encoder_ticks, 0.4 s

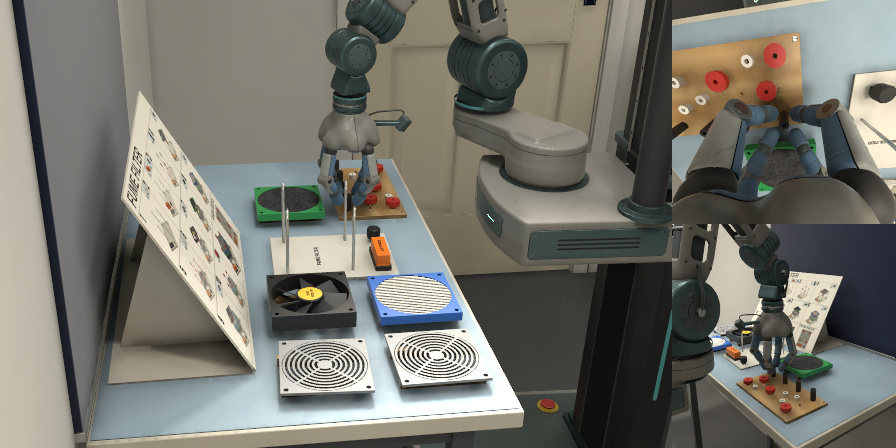R joints 60 -79 9 134 0 37 -22, 405 -53 43, 0 0 -100, 76 65 0, 28, tips 0 -23 158, 24 0 158, 0 23 157, -23 0 157. Torso joints 549. Base. Camera 564 1417 696, -8 -90 -44, -100 9 1
2730,1148,2149,3575,2049,2468,1802,28,0,-23,158,24,0,158,0,23,157,-23,0,157,549,0,0,2048

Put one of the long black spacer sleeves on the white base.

2730,1148,2154,3578,2050,2459,1801,22,0,-18,158,19,0,158,0,18,157,-19,0,157,549,0,0,2048
